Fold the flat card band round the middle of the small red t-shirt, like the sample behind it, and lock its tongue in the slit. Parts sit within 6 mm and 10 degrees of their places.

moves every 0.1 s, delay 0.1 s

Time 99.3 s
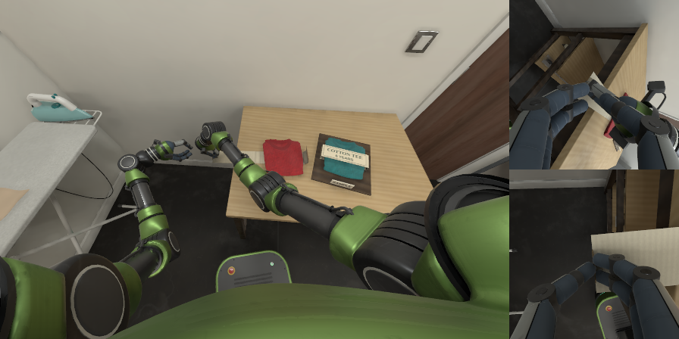C558 R446687386506598519600494497000t500494645i512507646m488507647e512627306 L422666377557564552547423543012t500515645i512486647m488486647e426649266

hold
hold
R502493499500500503500
R503486499500500507500
R506476499500500512500
R508468499501500515500
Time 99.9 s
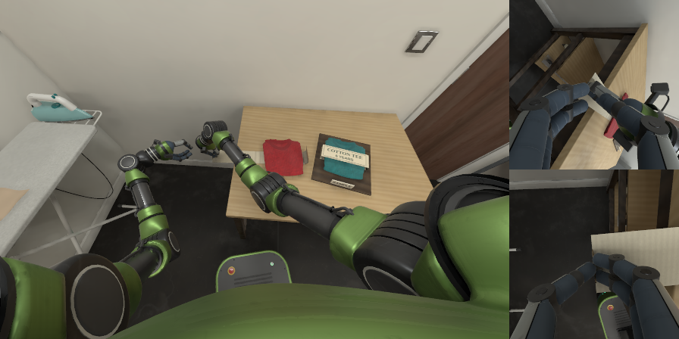C558 R446685386502598519600498497000t500494645i512507646m488507647e514628306 L422666377557564552547423543012t500515645i512486647m488486647e427649266

R512461499501500519500
R515456498501500522500
R519454498500500524500
R522453498500500524500
R525454499500500524500
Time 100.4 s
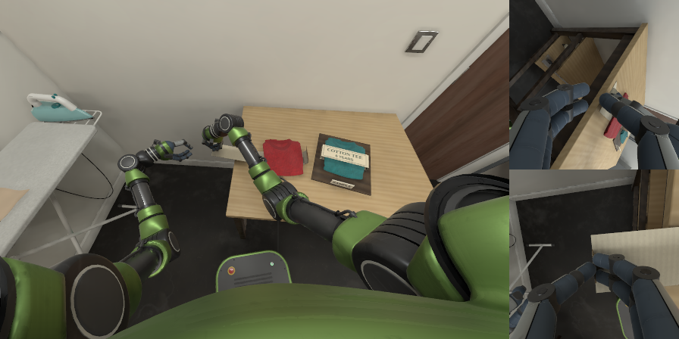C558 R450669386475595520597526497000t500494645i512507646m488506647e523636302 L422666377557564552547423543012t500515645i512486647m488486647e426649266

R528456499501500524500
R531458499501500524500
R534460498501500525500 L502499499
R537462498501500525500 L506497499
R539464498501500525500 L512494500
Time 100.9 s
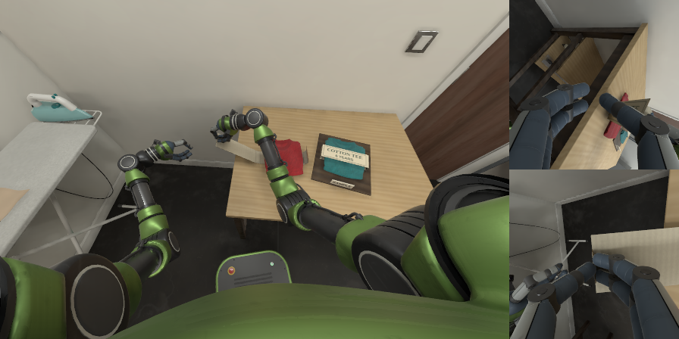C558 R461651386445581521583556498000t500494645i512507646m488506647e535642298 L422666377557564552547423543012t500515645i512486647m488486647e426649266

R541467498500500525500 L518491501501501500500
R542469498500500524500 L523488502
R544473499500500524500 L528486502501501499500
R546475498501500524500 L533485502500502499500
R548478498501500525500 L536484503501502499500
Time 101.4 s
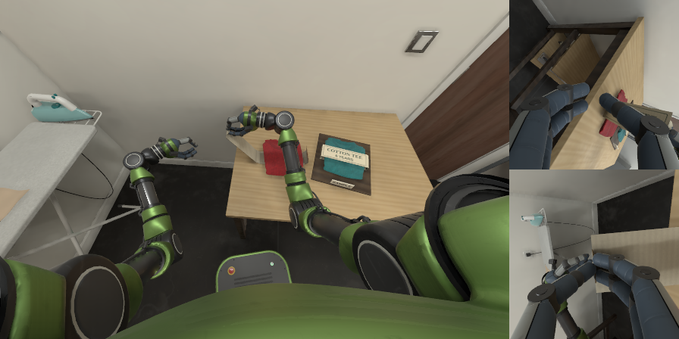C558 R476638386421558521559581498000t500494645i512507646m488506647e545647293 L430662378557564552547423542012t500515645i512486647m488486647e429650266

R549481498501500525500 L539483503501502499500
R550485498501500525500 L542482503501502499500
R551488498501500525500 L543482504501502499500
R552491498501500525500 L545482504501502499500
R552494498501500525500 L545483504501502499500
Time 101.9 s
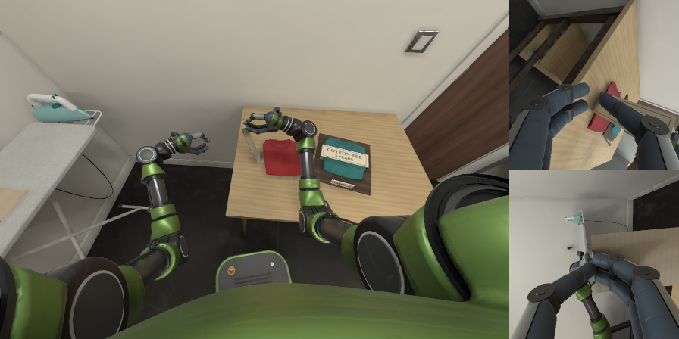C558 R495631385406528522528596499000t500494645i512507646m488506647e553649288 L446656380559563550548422541012t500515645i512486647m488486647e433651265

R553498498500500525500 L545483504501502499500
R555502498500500524500 L545484504501502499500
R558505498500500519500 L544485503501502498500
R560507497501500513500 L542486503501502498500
R560510497501500505500 L539487503501502499500
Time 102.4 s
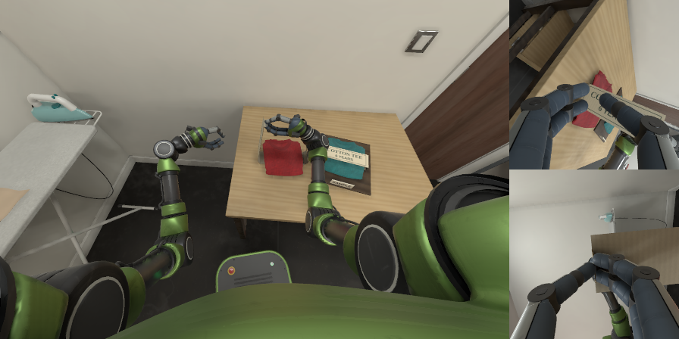C558 R517630385402497522497600500000t500494645i512507646m488506647e558650287 L464650382562561549548421538012t500515645i512486647m488486647e437651266

R558512497500500498500 L537488503501502499500
R553514498500500494500t500513494i500489495 L533490503
R546515498500500493500 L529491502501501499500
R537515498500500494500 L524493501501501499500
R529513498500500495500 L519494501501501499500
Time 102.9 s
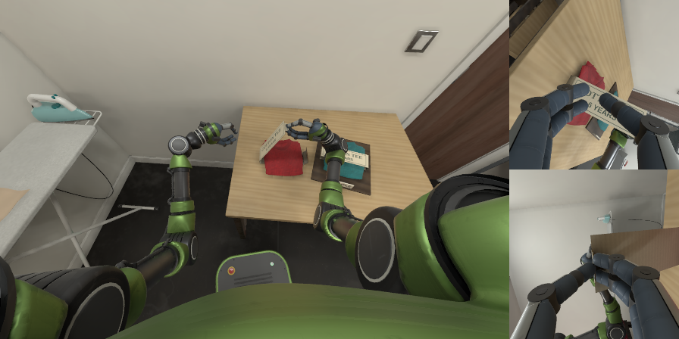C558 R539636384402499522499600500000t500493645i512507646m488506647e565648290 L478646383563560549548420537012t500515645i512486647m488486647e441651267

R518509498 L512496500
hold
hold
L500499499
hold
hold
